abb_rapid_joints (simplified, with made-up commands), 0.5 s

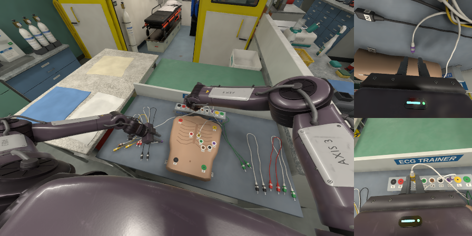R joints 95 -4 -126 68 -40 -28 -19, 676 56 177, 74 7 -67, 6 -100 -4, 12. L joints 39 71 -76 106 -33 0 44, 424 214 54, 24 -51 -82, 92 39 2, 26. Torso joints 815. Base. Camera 126 19 718, 58 15 -80, 26 -97 0
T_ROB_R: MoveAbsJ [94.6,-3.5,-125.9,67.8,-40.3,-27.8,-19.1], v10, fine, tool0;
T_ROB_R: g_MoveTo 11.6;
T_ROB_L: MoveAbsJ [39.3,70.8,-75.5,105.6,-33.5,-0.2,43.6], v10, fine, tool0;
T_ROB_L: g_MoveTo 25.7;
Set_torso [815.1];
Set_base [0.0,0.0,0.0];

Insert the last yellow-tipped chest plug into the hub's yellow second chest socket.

T_ROB_R: MoveAbsJ [84.0,-3.1,-126.9,61.0,-27.2,-37.3,-33.2], v150, fine, tool0;
T_ROB_R: g_MoveTo 0.0;
T_ROB_L: MoveAbsJ [38.2,71.3,-75.7,105.0,-32.0,1.3,44.6], v20, fine, tool0;
Set_base [0.2,0.0,0.0];
